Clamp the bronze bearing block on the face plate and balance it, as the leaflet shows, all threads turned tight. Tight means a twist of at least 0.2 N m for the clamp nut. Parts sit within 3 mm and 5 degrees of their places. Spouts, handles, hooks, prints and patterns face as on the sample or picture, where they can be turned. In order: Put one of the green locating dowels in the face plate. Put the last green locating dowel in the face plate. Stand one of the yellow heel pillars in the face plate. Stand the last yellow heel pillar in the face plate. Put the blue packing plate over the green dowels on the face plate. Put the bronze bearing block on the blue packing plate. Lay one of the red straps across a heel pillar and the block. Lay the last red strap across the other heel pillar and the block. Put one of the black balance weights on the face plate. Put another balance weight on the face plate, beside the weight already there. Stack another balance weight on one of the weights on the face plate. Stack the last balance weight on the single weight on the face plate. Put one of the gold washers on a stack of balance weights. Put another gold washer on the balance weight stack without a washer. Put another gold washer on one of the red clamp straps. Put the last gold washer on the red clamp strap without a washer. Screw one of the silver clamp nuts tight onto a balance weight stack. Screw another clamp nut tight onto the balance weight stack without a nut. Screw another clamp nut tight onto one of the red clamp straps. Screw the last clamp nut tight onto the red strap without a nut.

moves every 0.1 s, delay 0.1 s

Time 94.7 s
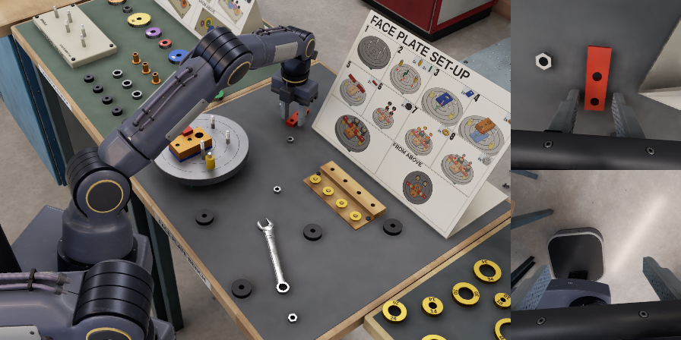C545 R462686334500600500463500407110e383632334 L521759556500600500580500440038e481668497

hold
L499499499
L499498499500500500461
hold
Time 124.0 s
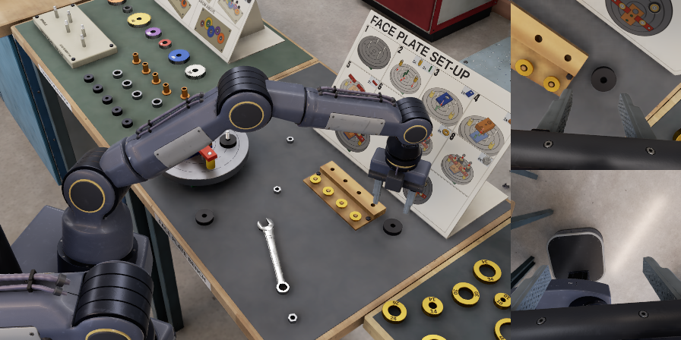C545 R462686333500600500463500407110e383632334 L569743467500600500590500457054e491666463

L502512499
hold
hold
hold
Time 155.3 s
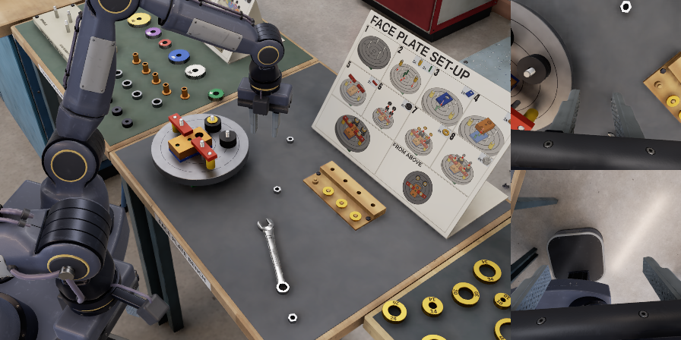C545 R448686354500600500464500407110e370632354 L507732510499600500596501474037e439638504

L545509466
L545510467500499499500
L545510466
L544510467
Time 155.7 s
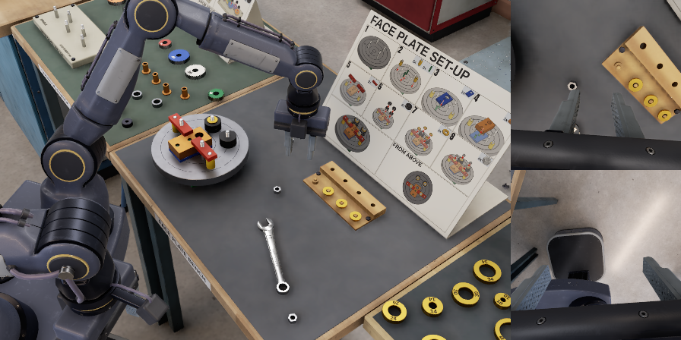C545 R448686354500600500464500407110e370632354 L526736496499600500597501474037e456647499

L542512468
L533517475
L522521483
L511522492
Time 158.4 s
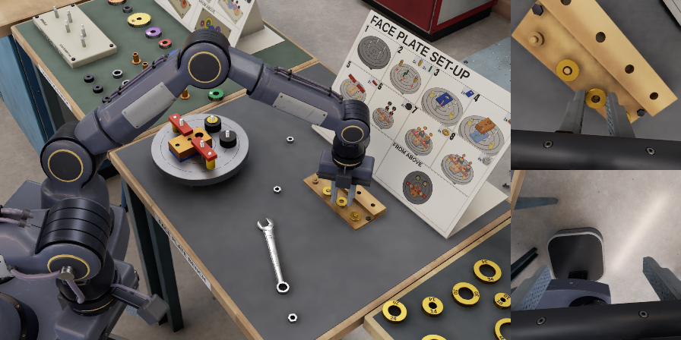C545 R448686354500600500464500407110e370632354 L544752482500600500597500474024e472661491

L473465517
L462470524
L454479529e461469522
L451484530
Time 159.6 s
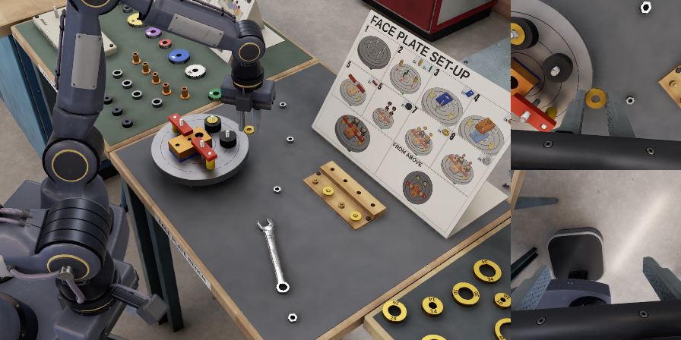C545 R448686354500600500464500407110e370632354 L491729517501600500597499474024e425633506

L471506518
L483515510
L492518505
L497512502
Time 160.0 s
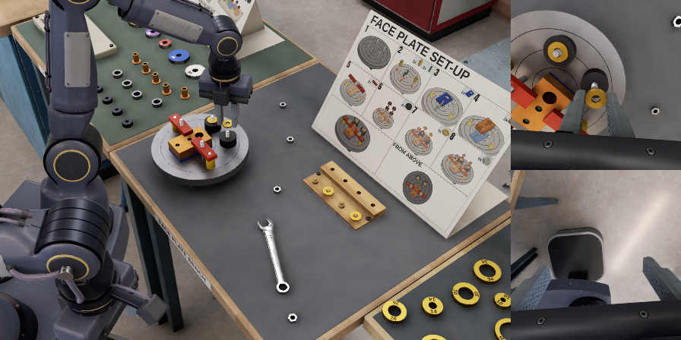C545 R448686354500600500464500407110e370632354 L480733523500600500597500474024e417632505

L499504500
hold
hold
L499502500
L499506500
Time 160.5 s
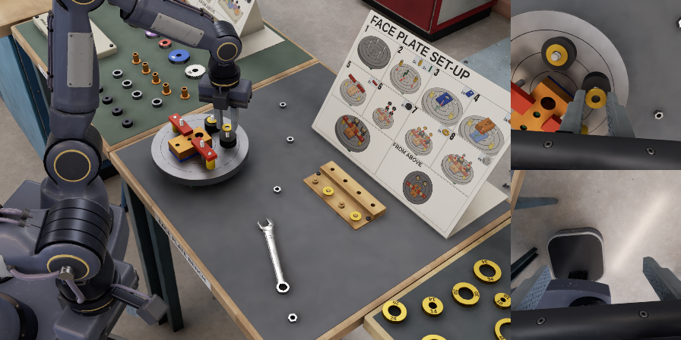C545 R448686354500600500464500407110e370632354 L480735523500600500597500474024e418632506

L499508500
L499507500
L499508500
L499510500
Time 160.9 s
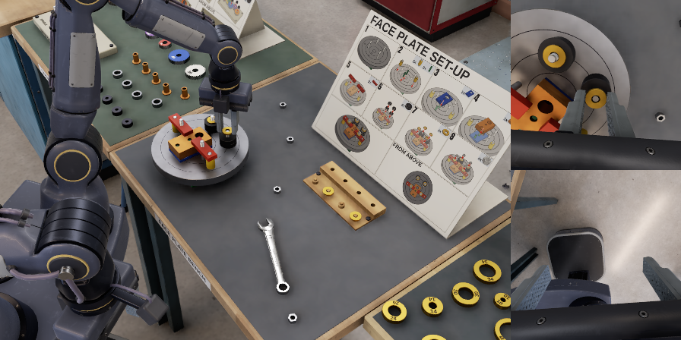C545 R448686354500600500464500407110e370632354 L480738523500600500597500474024e421632506

L499506500
hold
hold
L499500500500500500510
L499500500500500500509
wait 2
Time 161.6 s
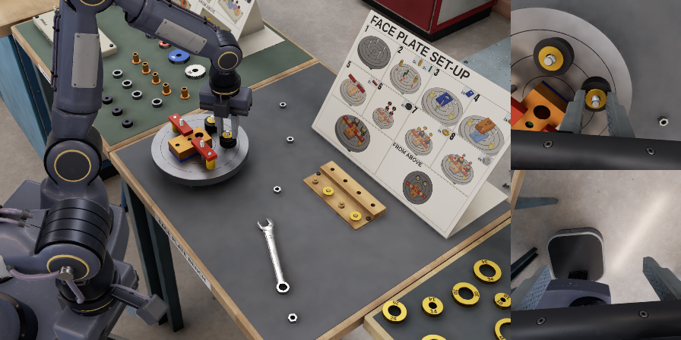C545 R448686354500600500464500407110e370632354 L480740523500600500597500474024e422633506

hold
hold
hold
hold
L500488499
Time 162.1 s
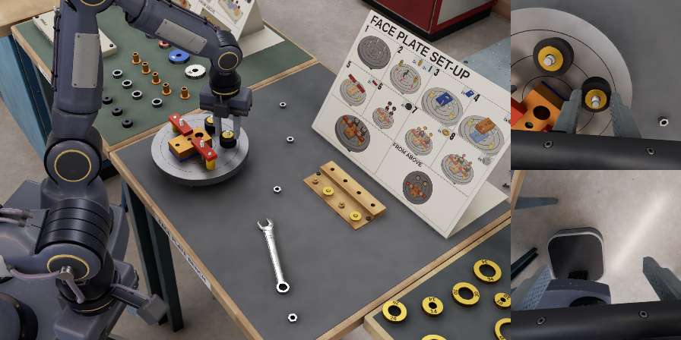C545 R448686354500600500464500407110e370632354 L480740523500600500597500474033e422633506

L502477498
L511471493500501500500
L522473488500503500504
L535487480500504500500
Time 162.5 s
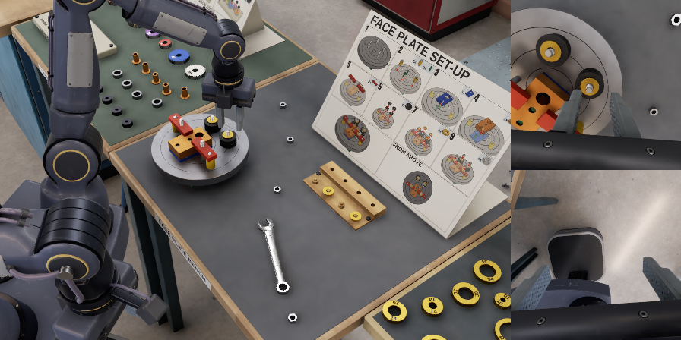C545 R448686354500600500464500407110e370632354 L485730520500600500596500473033e419632506

L545502475500504500500
L550511472500504500500
L551514472500504499500
L550514472500505499500
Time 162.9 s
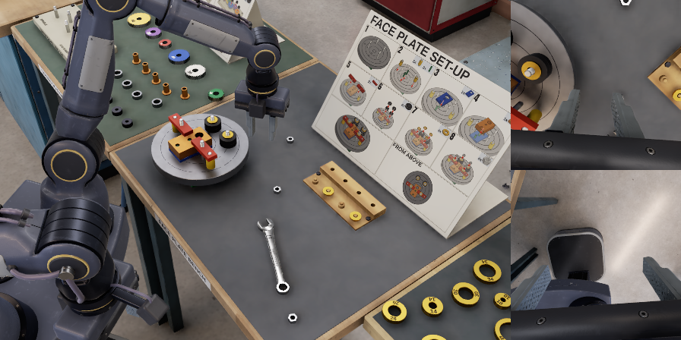C545 R448686354500600500464500407110e370632354 L506733509499600500594501467037e437637505

L551514472500505499500
L550513472500504499500e545526491
L550514472500504499500
L543516477500504499500
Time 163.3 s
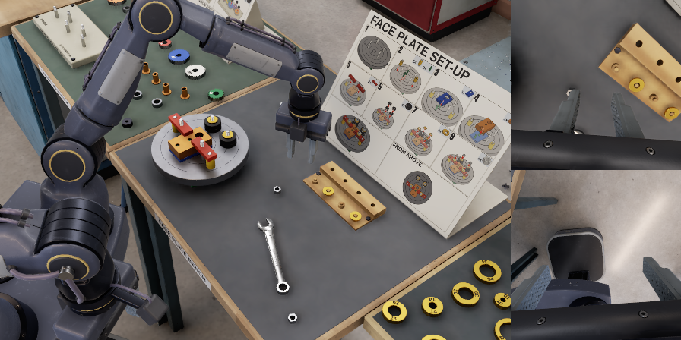C545 R448686354500600500464500407110e370632354 L527739497500600500592501461037e456648500

L534519481500503499500
L520521488500502499500
L509521495
L502513499
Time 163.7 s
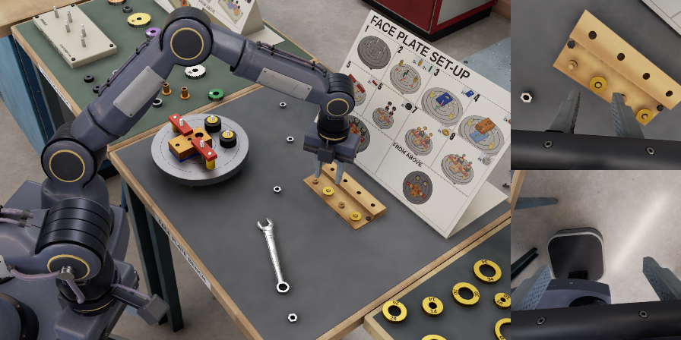C545 R448686354500600500464500407110e370632354 L537747492500600500591500458037e465655497

L500504500
hold
hold
L499507500
L499515500
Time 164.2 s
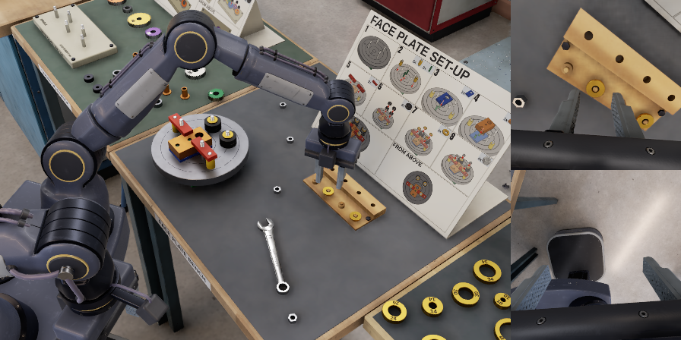C545 R448686354500600500464500407110e370632354 L538750491500600500591500458037e467657497

L499517501
L498513500
L498506500
hold
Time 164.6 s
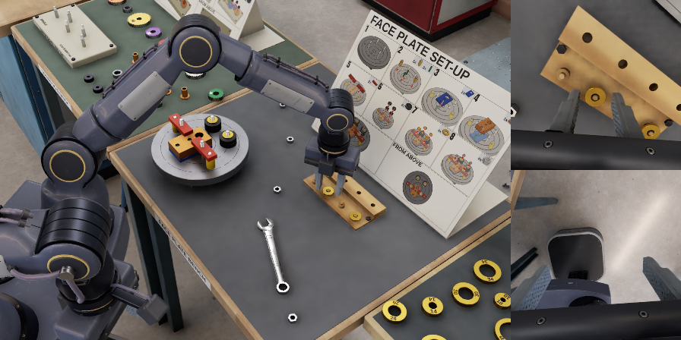C545 R448686354500600500464500407110e370632354 L538756491500600500591500458037e469659496

hold
L500499500500500500463
hold
hold
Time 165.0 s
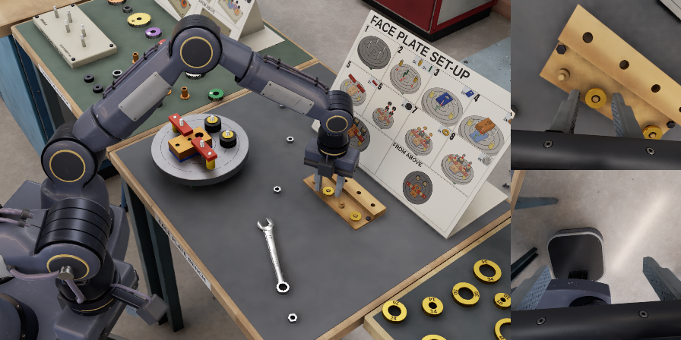C545 R448686354500600500464500407110e370632354 L538756492500600500591500458037e469659497

hold
hold
hold
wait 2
L497489500
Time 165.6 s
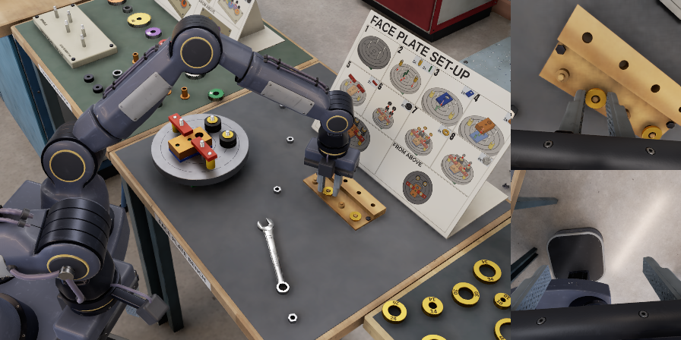C545 R448686354500600500464500407110e370632354 L538756492500600500591500458024e469660496

L495477502
L485467506500498500500
L473464511500495500500
L460469517500493500500
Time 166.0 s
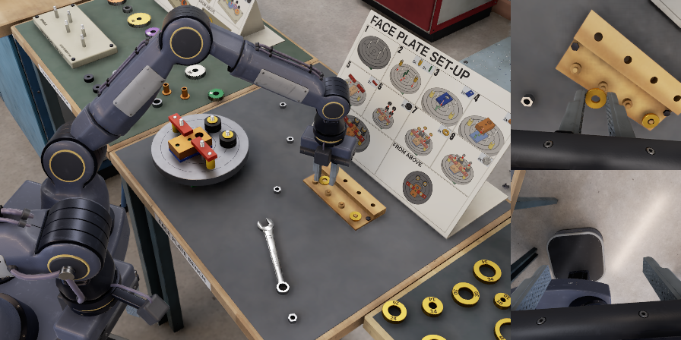C545 R448686354500600500464500407110e370632354 L534747493500600500591500460024e465655497

L451476521500491501500
L448482521500491501500
L447483522500491500500
L448483522500491500500
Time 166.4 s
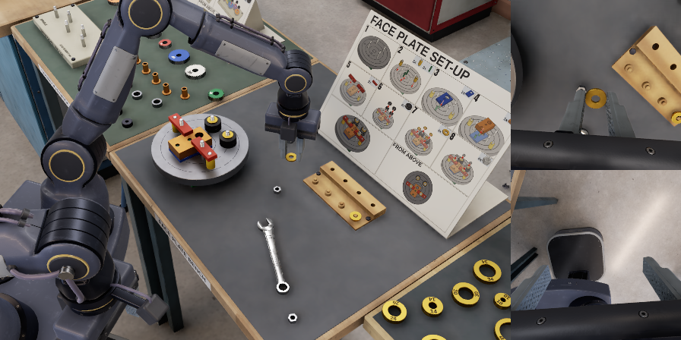C545 R448686354500600500464500407110e370632354 L512736503501600500596499473024e443639503

L447482523500490501500
L447482522500491501500
L448483522500491501500
L448483522500491500500
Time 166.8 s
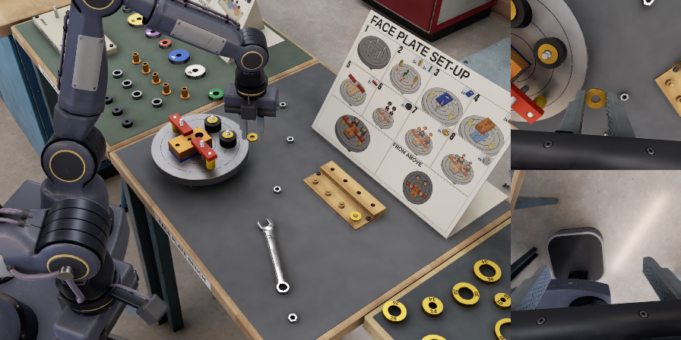C545 R448686354500600500464500407110e370632354 L489729513500600500599500486024e421633505

L448483522500491500500
L447483523500491501500
L448484522500491501500
L451489521500491501500e458499488
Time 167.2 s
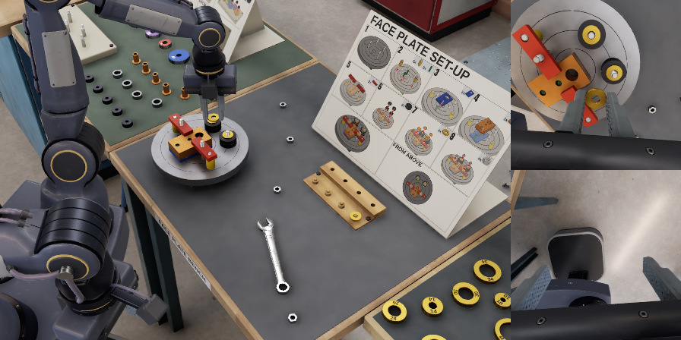C545 R448686354500600500464500407110e370632354 L468722522500600500600500500024e399631504

L457495518500492500500e468499487
L468506514500495500500e482500490
L481516508500497501500
L491521504
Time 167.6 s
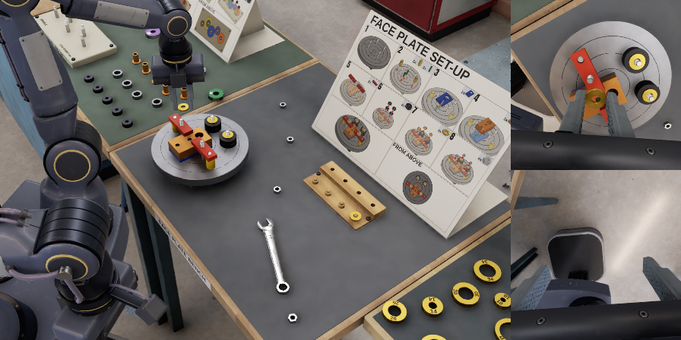C545 R448686354500600500464500407110e370632354 L455723528501600500600499508024e390631500

L496520502
L498512501
hold
L499500500
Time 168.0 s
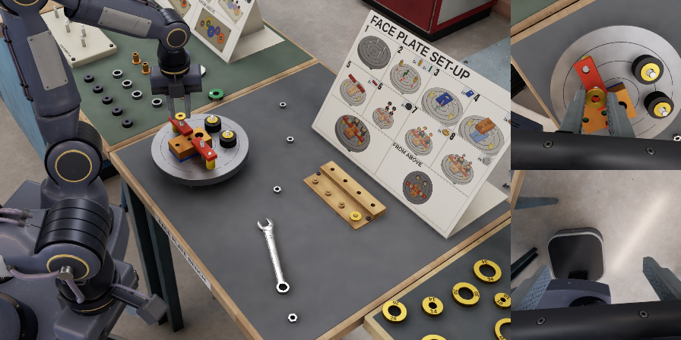C545 R448686354500600500464500407110e370632354 L453730529499600500600501508024e393630500

hold
hold
L500502500
L500506500
L500508500
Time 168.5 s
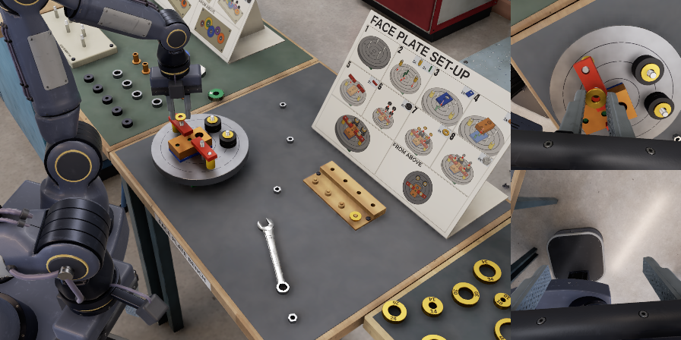C545 R448686354500600500464500407110e370632354 L453731529500600500600500508024e394630501

L499508500
L499508500
L499508500
L499506500
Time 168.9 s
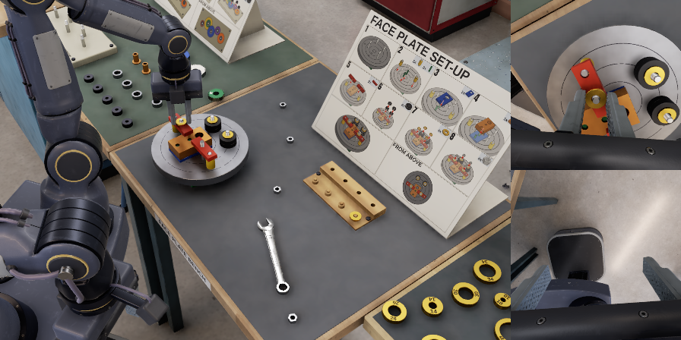C545 R448686354500600500464500407110e370632354 L453735529499600500600501509024e396630501

L499502500
hold
hold
L499501500500500499510
L499501500500500499509
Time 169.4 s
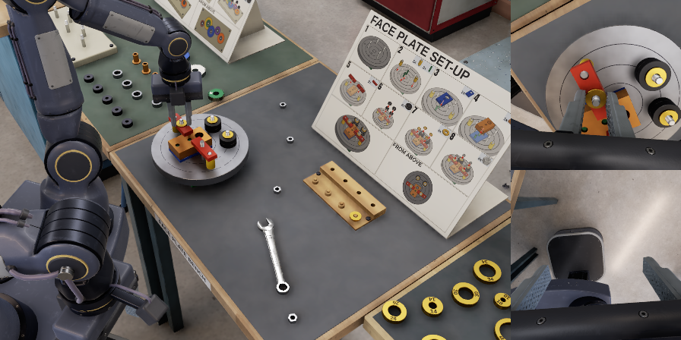C545 R448686354500600500464500407110e370632354 L453735529500600500600500508024e397630501

L499501500500500500500
hold
hold
hold
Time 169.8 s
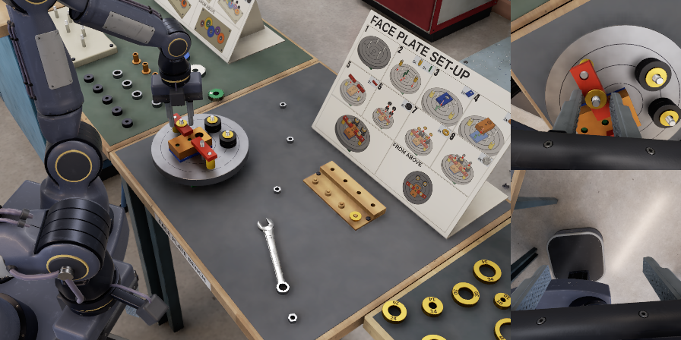C545 R448686354500600500464500407110e370632354 L453736529500600500600500508033e397630501

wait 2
L500487500
L501475499
L506465496
L514462492500501500504
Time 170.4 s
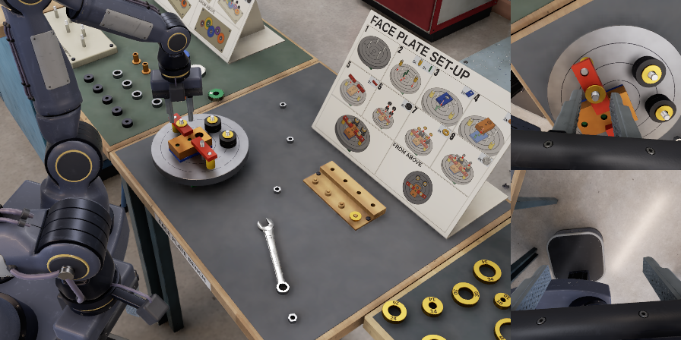C545 R448686354500600500464500407110e370632354 L454729528500600500600500508033e392630500

L529474484500503500500
L541492476500505500500
L550505471500505500500
L552510470500505500500
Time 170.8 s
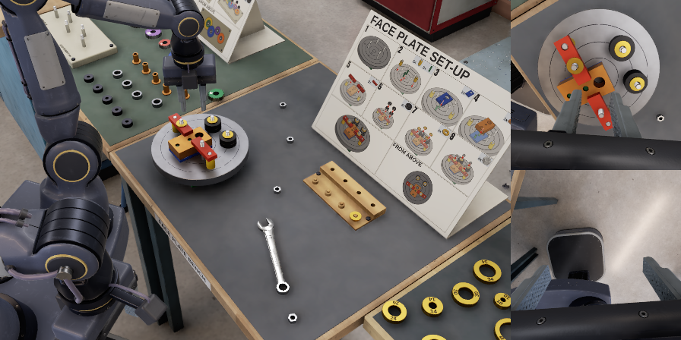C545 R448686354500600500464500407110e370632354 L467721521500600500600500503037e400630503

L553512469500506500500
L553512469499506499500
L551512470499505499500
L552512470500505499500
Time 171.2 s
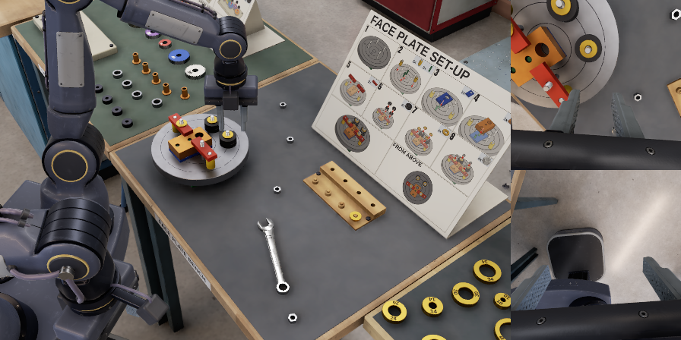C545 R448686354500600500464500407110e370632354 L490726508500600500600500496037e422633505

L552511470500506499500
L552511470500506499500
L553512470500505499500
L552512470500505499500
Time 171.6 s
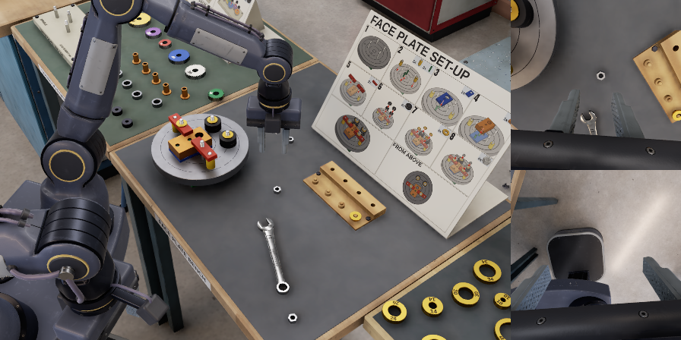C545 R448686354500600500464500407110e370632354 L512731495500600500599500488037e444640502

L552511470500506499500
L552511470500506500500
L552512471500505500500
L551513471500505499500
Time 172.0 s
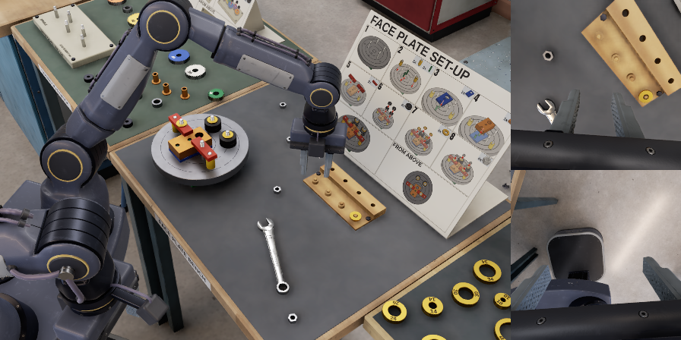C545 R448686354500600500464500407110e370632354 L534736482499600500598501480037e465653493

L540518477500504499500
L528522484500503499500
L516525492500502499500
L506522497
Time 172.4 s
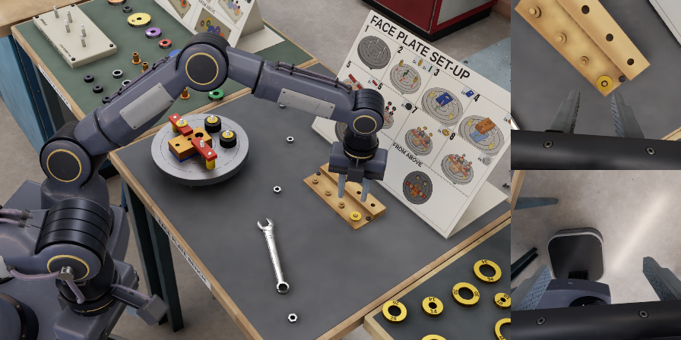C545 R448686354500600500464500407110e369632354 L550745473499600500597501475037e476666486

L501514500
hold
L499499501
hold
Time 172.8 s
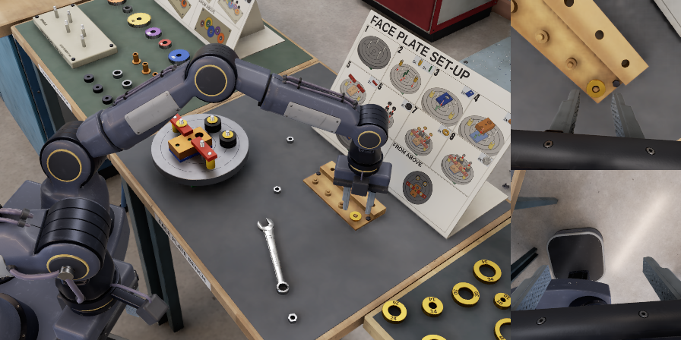C545 R448686354500600500464500407110e369632354 L551750472500600500597500474037e477668486

hold
hold
L499507500
L499514500
L499516501
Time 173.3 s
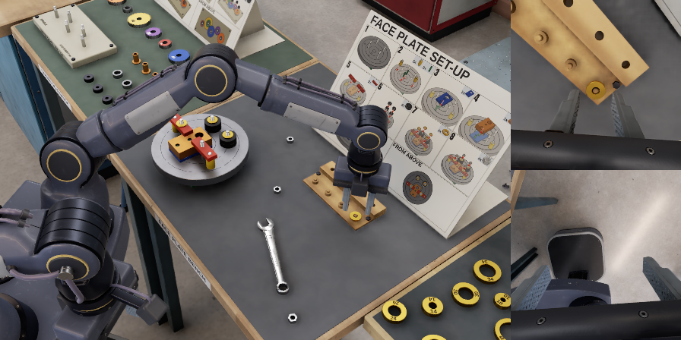C545 R448686354500600500464500407110e370632354 L551753472500600500597500474037e478669486

L499512500
L499507500
L499502500
hold
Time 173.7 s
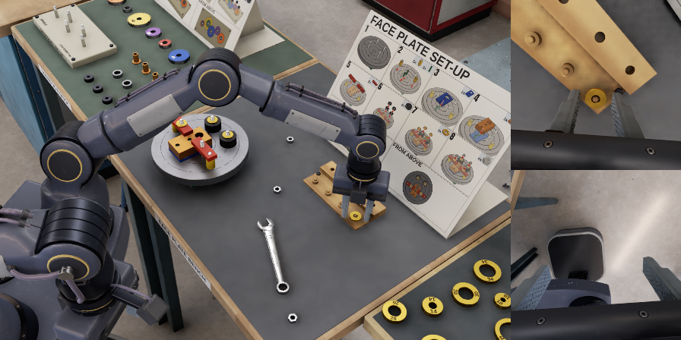C545 R448686354500600500464500407110e370632354 L551757472500600500597500474037e479670486

L499499500500500500463
hold
hold
hold
hold
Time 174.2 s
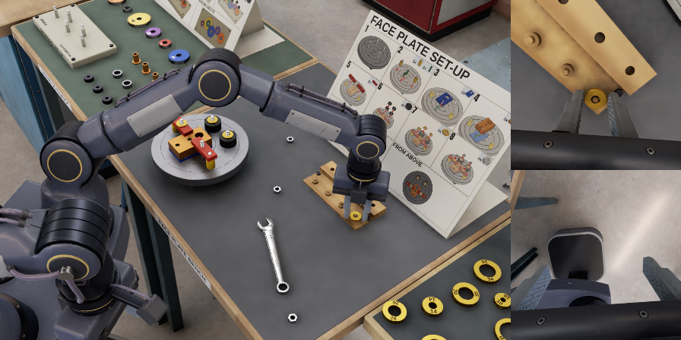C545 R448686354500600500464500407110e370632354 L551757472500600500597500474024e479671486

hold
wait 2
L497487501
L494475502
L482466507500498500500
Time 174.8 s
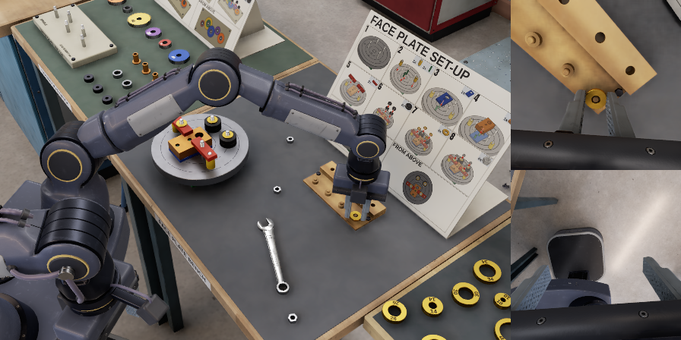C545 R448686354500600500464500407110e370632354 L551753473500600500597500474024e477668486

L469465513500496500500
L456471519500495500500e464459521
L447478522500494500500e458460523
L444483523500494500500
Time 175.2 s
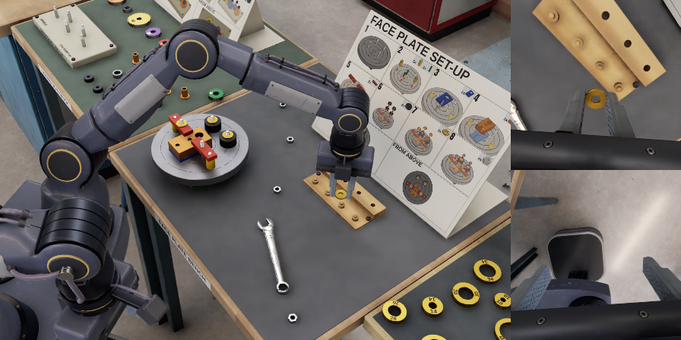C545 R448686354500600500464500407110e369632354 L539742478500600500598500479024e467655492

L444484524500493501500
L444484524500493501500
L444484524500493501500
L444484524500494501500
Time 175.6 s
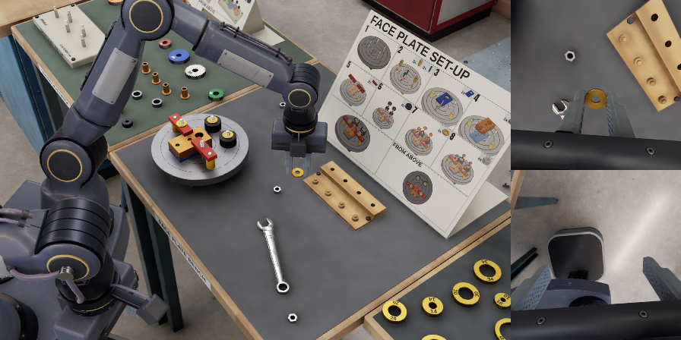C545 R448686354500600500464500407110e370632354 L516735488501600500599499488024e447641499

L445484524500494501500
L443484524500493500500
L444484524500493500500
L445484524500494501500
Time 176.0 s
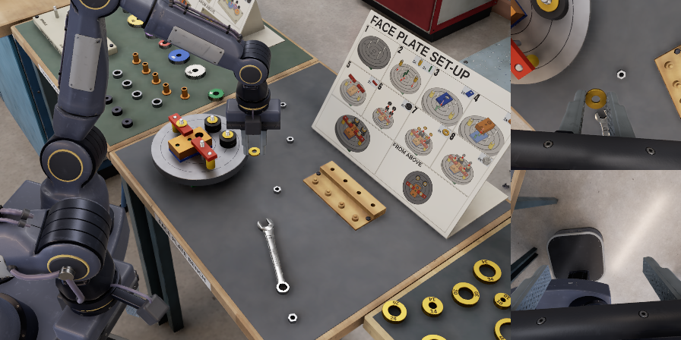C545 R448686354500600500464500407110e370632354 L490728499501600500600499499024e417632505

L447486523500494501500
L454494520500495501500
L466505515500496501500
L481514509
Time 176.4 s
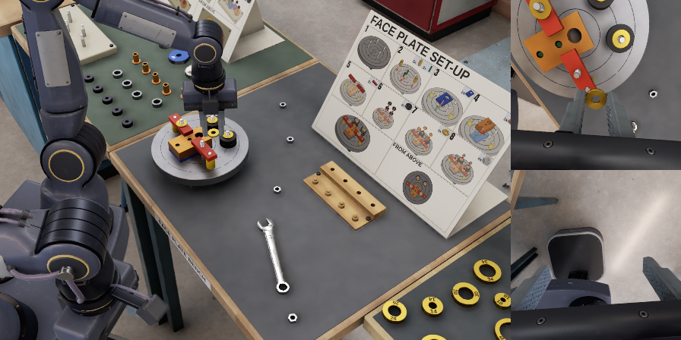C545 R448686354500600500464500407110e370632354 L470724508500600500600500507024e399631505

L492518504
L497513501
hold
hold
